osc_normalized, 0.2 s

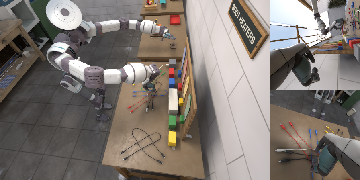R 779 -243 95, 35 -14 -93, -80 46 -38, 11, tips 24 36 133, 26 80 135, 8 54 93. L 980 306 254, 81 -59 -7, 45 69 -57, 10, tips 24 -36 133, 26 -80 135, 8 -54 93. Base. Camera 864 -1039 1127, -17 60 -78, 98 13 -11

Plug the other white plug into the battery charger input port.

[-0.053, -0.154, -0.025, -0.277, 0.134, 0.315, 0.82, 0.000, 0.000, 0.000, 0.000, 0.000, 0.000, 0.000, 0.000, 0.000, 0.000, 0.000, 0.000, 0.000, 0.000, 0.000, 0.84, 0.000, 0.000, 0.000, 0.000, 0.000, 0.000, 0.000, 0.000, 0.000, 0.000, 0.000, 0.000]
